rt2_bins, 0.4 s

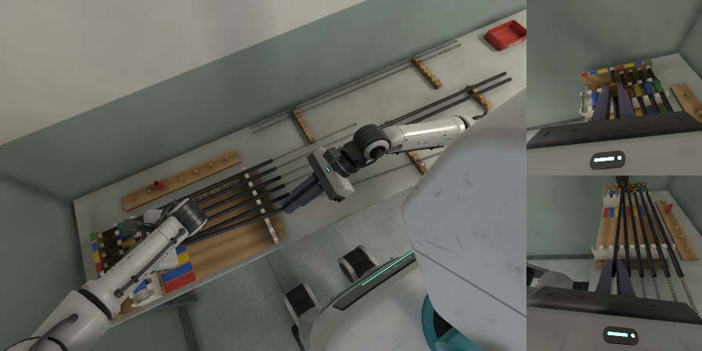R 369 38 73, 4 80 -60, 97 -17 -17, 11. L 446 450 98, 14 78 -61, 98 -18 0, 16. Base. Camera 201 147 775, 37 -13 -92, -50 -86 -8

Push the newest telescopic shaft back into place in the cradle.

0 131 126 128 126 128 140 255 110 130 125 126 127 140 231 128 128 128
